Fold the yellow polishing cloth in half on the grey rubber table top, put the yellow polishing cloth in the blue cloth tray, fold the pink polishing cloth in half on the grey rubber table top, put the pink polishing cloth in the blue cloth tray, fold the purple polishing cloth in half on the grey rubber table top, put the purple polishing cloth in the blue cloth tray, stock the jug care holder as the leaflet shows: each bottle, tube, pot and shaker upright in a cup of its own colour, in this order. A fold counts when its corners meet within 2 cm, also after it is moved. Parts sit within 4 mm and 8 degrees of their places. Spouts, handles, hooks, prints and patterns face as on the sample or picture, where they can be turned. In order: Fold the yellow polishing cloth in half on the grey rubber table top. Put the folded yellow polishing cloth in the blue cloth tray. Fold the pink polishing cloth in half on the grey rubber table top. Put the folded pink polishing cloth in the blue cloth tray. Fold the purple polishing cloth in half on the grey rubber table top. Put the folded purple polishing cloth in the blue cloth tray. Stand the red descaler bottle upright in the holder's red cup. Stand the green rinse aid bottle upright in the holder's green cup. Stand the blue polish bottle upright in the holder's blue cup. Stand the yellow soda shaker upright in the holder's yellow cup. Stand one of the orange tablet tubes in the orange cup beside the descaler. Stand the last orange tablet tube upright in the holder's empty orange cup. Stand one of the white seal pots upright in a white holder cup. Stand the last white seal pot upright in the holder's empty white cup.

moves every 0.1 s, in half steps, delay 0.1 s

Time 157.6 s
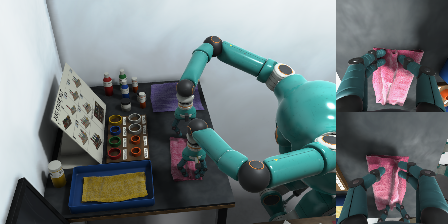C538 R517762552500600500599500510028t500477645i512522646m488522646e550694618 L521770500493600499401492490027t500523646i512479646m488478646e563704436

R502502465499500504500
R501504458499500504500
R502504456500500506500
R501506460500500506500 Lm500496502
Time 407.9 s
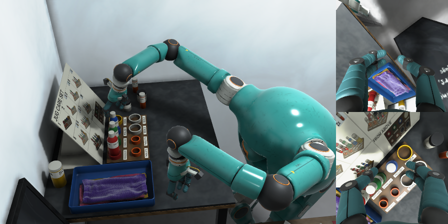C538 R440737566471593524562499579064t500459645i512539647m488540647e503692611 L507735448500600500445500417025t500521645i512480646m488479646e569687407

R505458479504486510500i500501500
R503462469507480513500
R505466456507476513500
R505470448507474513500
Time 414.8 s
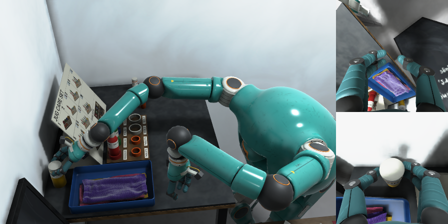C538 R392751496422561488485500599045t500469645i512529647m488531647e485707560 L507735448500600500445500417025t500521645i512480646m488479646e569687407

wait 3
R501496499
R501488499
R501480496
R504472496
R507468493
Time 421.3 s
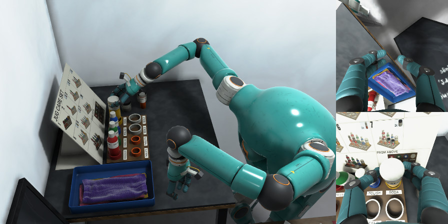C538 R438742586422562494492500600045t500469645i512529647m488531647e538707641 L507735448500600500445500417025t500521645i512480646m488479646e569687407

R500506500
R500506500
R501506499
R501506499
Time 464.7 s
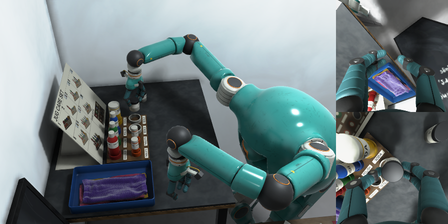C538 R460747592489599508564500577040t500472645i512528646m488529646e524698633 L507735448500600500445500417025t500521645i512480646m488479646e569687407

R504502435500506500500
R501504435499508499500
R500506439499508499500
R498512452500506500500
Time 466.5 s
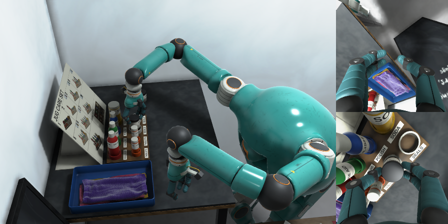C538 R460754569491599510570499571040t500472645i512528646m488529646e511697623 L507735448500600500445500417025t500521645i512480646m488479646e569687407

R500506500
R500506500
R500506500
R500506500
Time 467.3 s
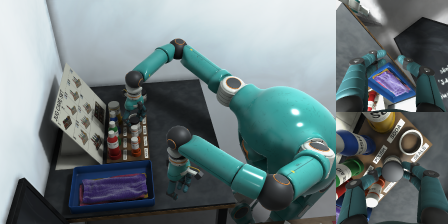C538 R460757569491599510570499571040t500472645i512528646m488529646e511698623 L507735448500600500445500417025t500521645i512480646m488479646e569687407

R501508499
R500506500
hold
R500502500
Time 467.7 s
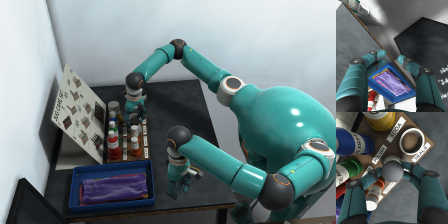C538 R461759569491599510570499571040t500472645i512528646m488529646e511698623 L507735448500600500445500417025t500521645i512480646m488479646e569687407

R500504500
hold
R500502500
R500504500
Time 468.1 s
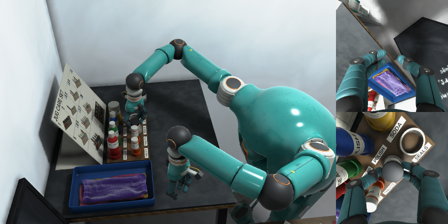C538 R461759569491599510570499571040t500472645i512528646m488529646e511698623 L507735448500600500445500417025t500521645i512480646m488479646e569687407

R500504500
hold
R500500500
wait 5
Rt500506499i500495499m500495499
Rt500499500i500499500m500499500
Rt500498500i500502500m500502500
Rt500498500i500503500m500503500
Rt500497500i500504500m500504500
Rt500492500i500508500m500508500
Rt500492500i500508500
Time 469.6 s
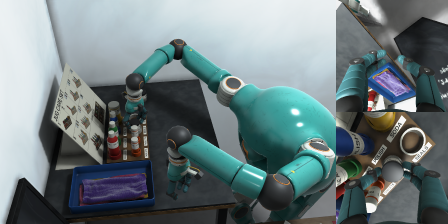C538 R461760569491599510570499571045t500469645i512531646m488531646e511698623 L507735448500600500445500417025t500521645i512480646m488479646e569687407

hold
hold
hold
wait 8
R500486500t500498500i500502500m500502500
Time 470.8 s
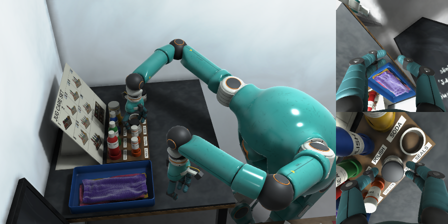C538 R461760569491599510570499571060t500461645i512538646m488538646e511698623 L507735448500600500445500417025t500521645i512480646m488479646e569687407

R501472499
R504460499
R506454503
R505462517
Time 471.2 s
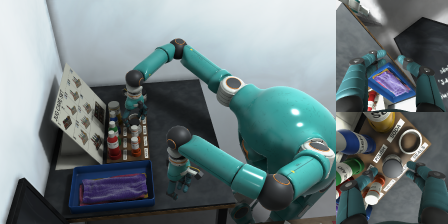C538 R461753569491599510570499571063t500459645i512540646m488539646e512697623 L507735448500600500445500417025t500521645i512480646m488479646e569687407

R508474537
R509482561
R508488581
R507492588500498500500
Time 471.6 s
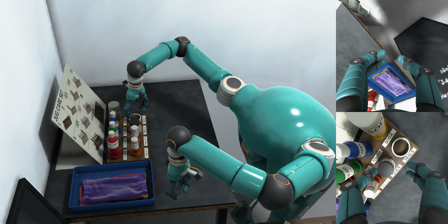C538 R463748579491599510570500571064t500459645i512540646m488539646e520697630 L507735448500600500445500417025t500521645i512480646m488479646e569687407

R507496582
R506500578501498501500
R504502576501496501500e545508526
R504502576500494500500
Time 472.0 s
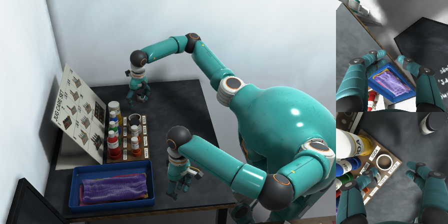C538 R464747597490599510569500573064t500459645i512540646m488539646e531697637 L507735448500600500445500417025t500521645i512480646m488479646e569687407

R504504576500494500500
R506506575501494501500
R506504575
R504506571500496500500
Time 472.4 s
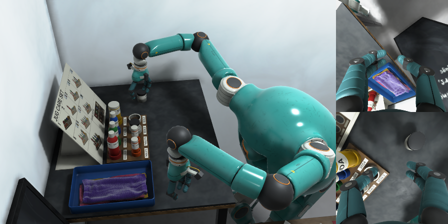C538 R465748612490599509566500575064t500459645i512540646m488539646e538698640 L507735448500600500445500417025t500521645i512480646m488479646e569687407

R504510568501496499500
R505518559e521508507
R502524548
R502522534
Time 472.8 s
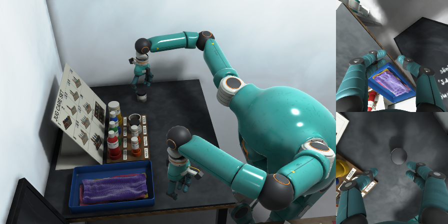C538 R466750627490599509564500577064t500459645i512540646m488539646e544699642 L507735448500600500445500417025t500521645i512480646m488479646e569687407

R502518523
R503510511
hold
hold
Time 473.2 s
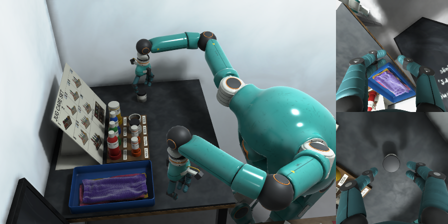C538 R467754632490599509564499577064t500459645i512540646m488539646e546699642 L507735448500600500445500417025t500521645i512480646m488479646e569687407

hold
hold
R497504500500498500500
R497510500
R497516500
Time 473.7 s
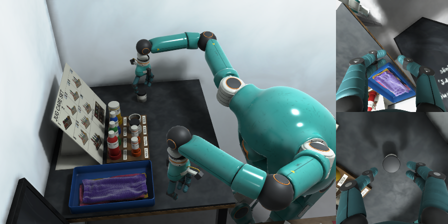C538 R466755632490599509563499577064t500459645i512540646m488539646e546699642 L507735448500600500445500417025t500521645i512480646m488479646e569687407

R496518501499500501500
R496518501
R496520501
R494520500
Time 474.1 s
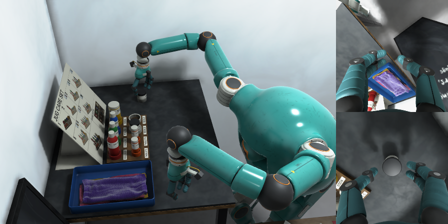C538 R466759632489599508563500577064t500459645i512540646m488539646e545699642 L507735448500600500445500417025t500521645i512480646m488479646e569687407

R496518501
R499516501
R499512501
hold
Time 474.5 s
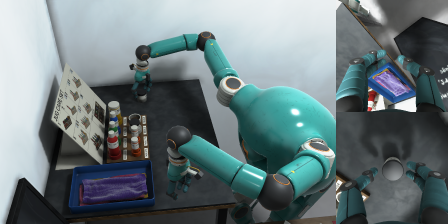C538 R465763632489599508563500577064t500459645i512540646m488539646e544699642 L507735448500600500445500417025t500521645i512480646m488479646e569687407

R499502499
hold
R500500500
Rt500504500i500496500m500496500
Rt500505500i500495500m500495500
Rt500505500
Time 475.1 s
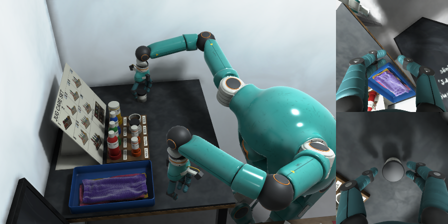C538 R465763632489599508563500578063t500460645i512539646m488539646e544699642 L507735448500600500445500417025t500521645i512480646m488479646e569687407

Rt500505500i500495500m500495500
Rt500505500i500495500m500495500
Rt500505500i500495500m500495500
Rt500505500i500495500m500495500
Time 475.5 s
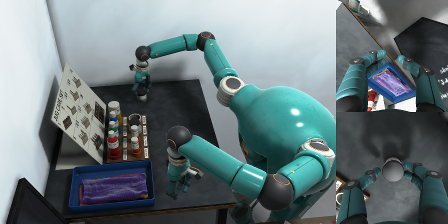C538 R465763632489599508563500577048t500467646i512532646m488532646e544699642 L507735448500600500445500417025t500521645i512480646m488479646e569687407

Rt500505500i500495500m500495500
Rt500505500i500495500m500495500
Rt500501500i500495500m500501500
Rt500503499i500498500m500498500
Rt500508498i500496499m500495499
Rt500513496i500492498m500491498
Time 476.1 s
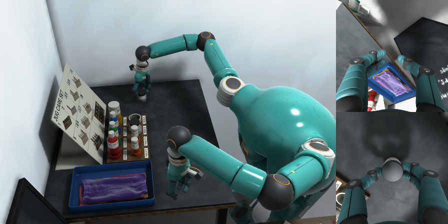C538 R465763632489599508563500577042t500470646i512528647m488529647e544699642 L507735448500600500445500417025t500521645i512480646m488479646e569687407

Ri500491498m500491498
Rt500513497i500490498m500490498
Rt500512497
hold
hold
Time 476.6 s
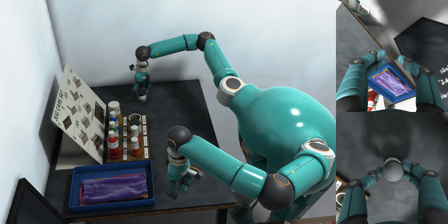C538 R465763632489599508563500577040t500472645i512528647m488529647e544699642 L507735448500600500445500417025t500521645i512480646m488479646e569687407

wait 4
R500490500
R500478497e503508503
R502466493e501504501
R499458487501500501500e499498499
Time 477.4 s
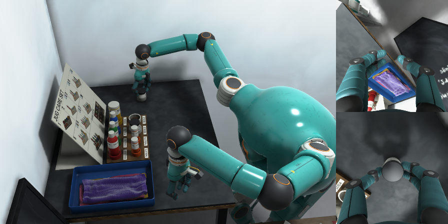C538 R465760632489599508563500577040t500472645i512528647m488529647e544700642 L507735448500600500445500417025t500521645i512480646m488479646e569687407

R498462477
R496466467
R494472453
R491478442
